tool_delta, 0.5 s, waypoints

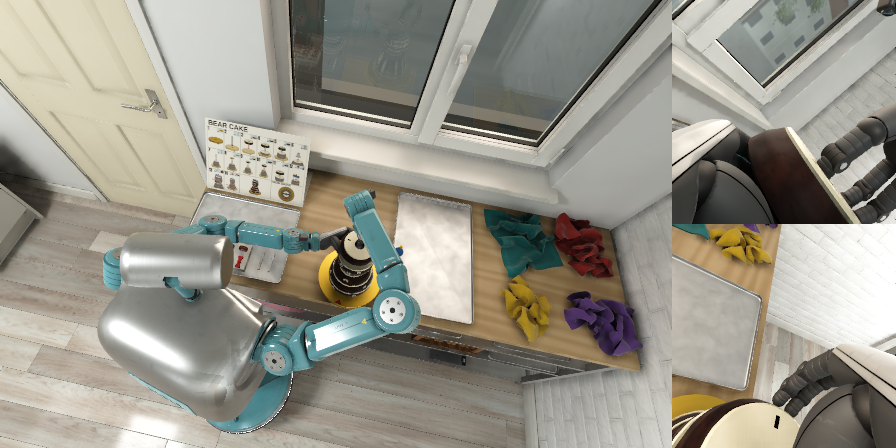R 167 962 450, -18 98 13, 76 22 -61, 50, tips 15 14 124, 23 80 126, 7 80 125. L 148 994 466, 78 -6 -63, -63 1 -78, 38, tips 14 -11 124, 15 -83 125, 6 -44 72. Base. Camera 1263, 6 87 49, 100 -7 0

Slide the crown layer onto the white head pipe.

R496504493536501500502t500499500i500501500m500502500 L500504500500500500499t501500500i500500500m500500500
